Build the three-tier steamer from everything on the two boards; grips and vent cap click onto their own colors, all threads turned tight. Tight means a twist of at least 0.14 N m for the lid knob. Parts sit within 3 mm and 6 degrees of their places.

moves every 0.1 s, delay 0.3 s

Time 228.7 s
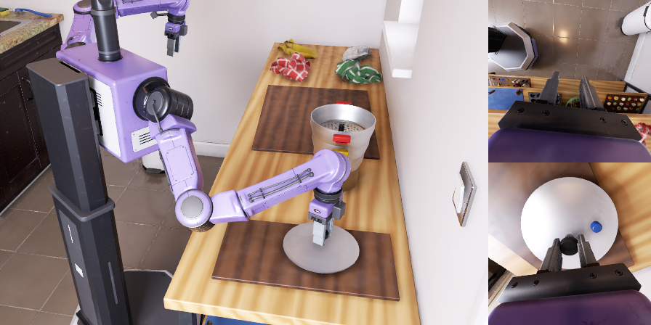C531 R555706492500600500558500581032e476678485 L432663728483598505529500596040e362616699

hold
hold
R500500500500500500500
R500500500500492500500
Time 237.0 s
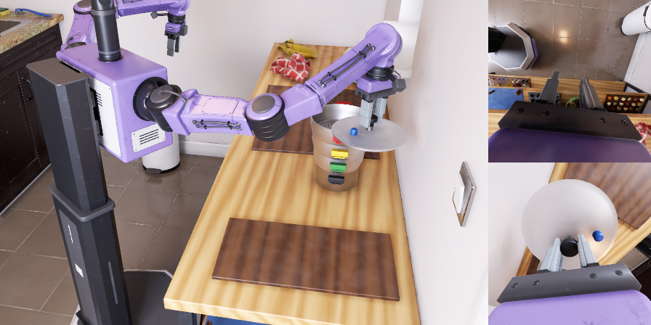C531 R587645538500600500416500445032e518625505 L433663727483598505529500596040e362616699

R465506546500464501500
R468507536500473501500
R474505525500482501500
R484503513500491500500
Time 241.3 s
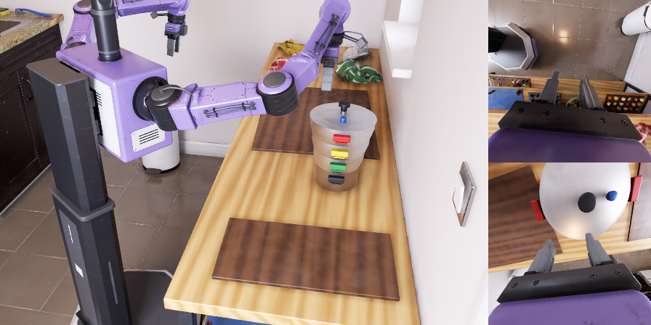C531 R565641594500600500479500402060e525620528 L432663728483598505529500596040e362616699

R471506531
R479503522
R489501512
R495500505
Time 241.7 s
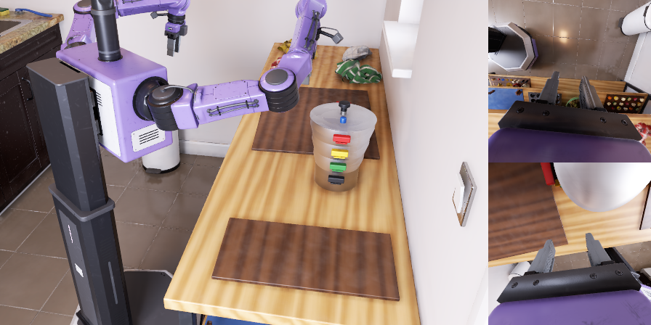C531 R549643611500600500479500402060e527621538 L432663728483598505529500596040e362616699

hold
hold
hold
hold
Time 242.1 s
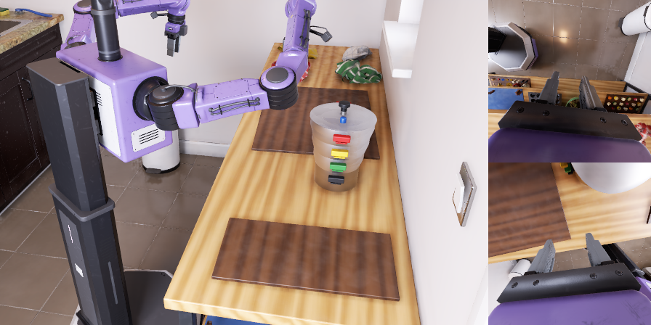C531 R546644615500600500479500402060e527622540 L432663728483598505529500596040e362616699

hold
hold
hold
hold
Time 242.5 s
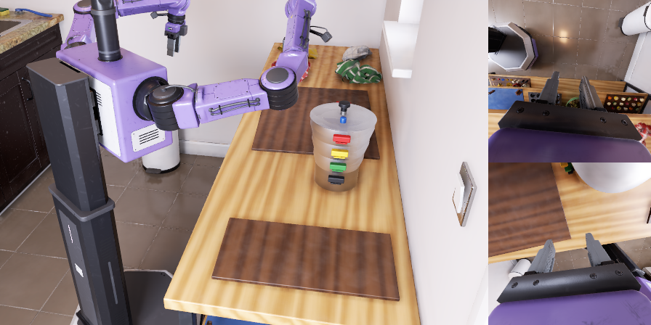C531 R545644615499600500479500402060e527622540 L432663728483598505529500596040e362616699

hold
hold
hold
hold
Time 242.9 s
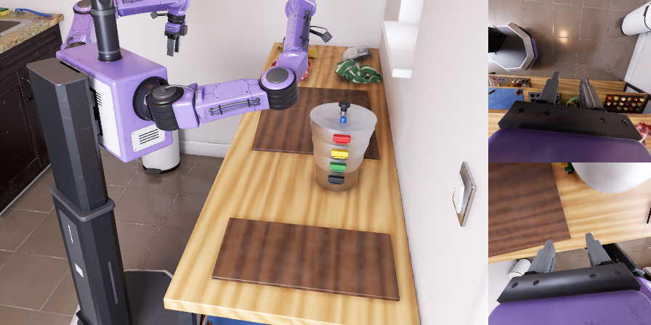C531 R546644615499600500479500402060e527622540 L432663728483598505529500596040e362616699

done
